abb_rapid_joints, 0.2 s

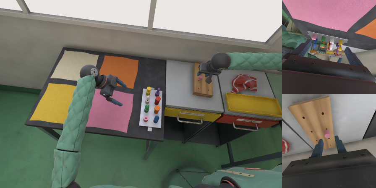R joints 106 29 -90 113 -94 95 -79, 705 3 962, 33 -10 -94, 31 95 1, 38. L joints 95 81 -83 99 138 -98 -82, 631 515 964, -22 -67 -70, 95 -31 0, 110. Torso joints 453. Base. Camera 196 549 1709, 49 -16 -86, -19 -98 7
T_ROB_R: MoveAbsJ [106.0,29.1,-90.0,113.1,-94.3,95.0,-78.9], vmax, fine, tool0;
T_ROB_R: g_MoveTo 38.4;
T_ROB_L: MoveAbsJ [94.8,80.8,-83.1,98.8,138.0,-97.7,-81.9], vmax, fine, tool0;
T_ROB_L: g_MoveTo 110.0;
Set_torso [453.2];
Set_base [0.0,0.0,0.0];

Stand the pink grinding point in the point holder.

T_ROB_R: MoveAbsJ [104.4,29.9,-91.3,113.9,-96.5,93.8,-78.9], vmax, fine, tool0;
T_ROB_L: MoveAbsJ [94.8,80.8,-83.1,98.7,138.0,-97.7,-82.1], vmax, fine, tool0;
